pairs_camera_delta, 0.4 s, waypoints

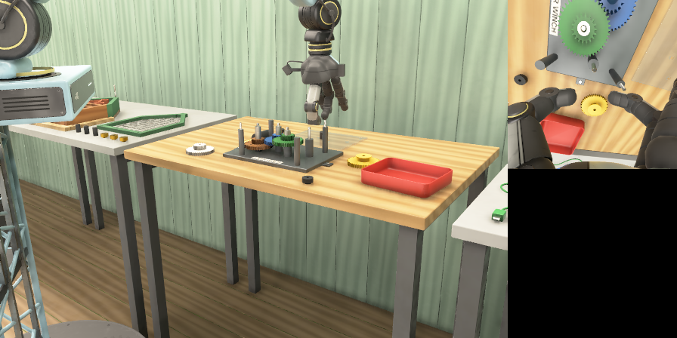R 181 -130 1281, 6 94 34, 44 -33 84, 46, tips 0 -36 157, 30 124 158, 0 34 160, -30 125 157. Base. Camera 387, -3 -95 -30

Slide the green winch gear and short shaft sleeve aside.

position x=-78 y=+2 z=+26 rotation rx=-0.1 ry=+8.9 rz=+3.4 thumb thumb_x=+0 thumb_y=+0 thumb_z=+0 index index_x=+0 index_y=+0 index_z=+0 middle middle_x=+0 middle_y=+0 middle_z=+0 ring ring_x=+0 ring_y=+0 ring_z=+0 | base forward=+0 left=+0 turn_left=+0.0
